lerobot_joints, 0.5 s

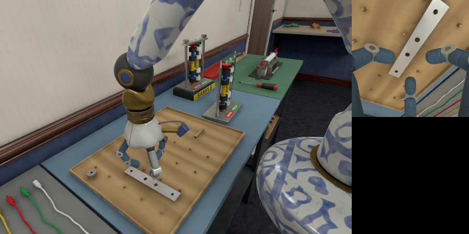R joints -29 34 -5 108 5 38 -70, 462 186 847, -1 0 -100, -1 100 0, 47, tips 0 -32 132, 27 16 132, -27 16 133. Torso joints 515. Base. Camera 184 442 1220, 50 -69 -52, -82 -57 -4
{"j1.pos": -29.1, "j2.pos": 34.3, "j3.pos": -5.4, "j4.pos": 108.3, "j5.pos": 5.1, "j6.pos": 38.0, "j7.pos": -70.1, "grip.pos": 33, "thumb_x.pos": 0.0, "thumb_y.pos": -31.9, "thumb_z.pos": 132.4, "index_x.pos": 27.3, "index_y.pos": 15.7, "index_z.pos": 132.4, "middle_x.pos": -27.3, "middle_y.pos": 15.7, "middle_z.pos": 132.8, "t1.pos": 515.2, "forward.pos": 0.0, "left.pos": 0.0, "turn_left.pos": 0.0}

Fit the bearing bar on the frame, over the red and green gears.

{"j1.pos": -29.8, "j2.pos": 36.9, "j3.pos": -5.0, "j4.pos": 107.6, "j5.pos": 5.2, "j6.pos": 35.9, "j7.pos": -69.2, "grip.pos": 34, "thumb_x.pos": 0.0, "thumb_y.pos": -32.0, "thumb_z.pos": 133.0, "index_x.pos": 27.1, "index_y.pos": 16.2, "index_z.pos": 132.5, "middle_x.pos": -27.3, "middle_y.pos": 15.5, "middle_z.pos": 132.8, "t1.pos": 515.3, "forward.pos": -0.1, "left.pos": -0.1, "turn_left.pos": 0.0}
